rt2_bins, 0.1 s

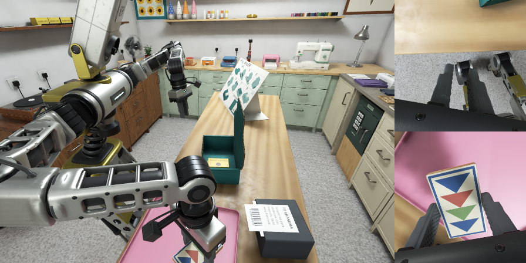R 436 -426 77, 1 0 -100, -73 69 0, 57. L 330 130 136, 12 -6 -99, -42 -91 0, 20. Base. Camera 465 -660 514, -9 86 -51, 100 9 -2

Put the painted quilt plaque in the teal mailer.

0 128 128 131 128 128 128 131 128 128 128 128 128 128 209 128 128 128
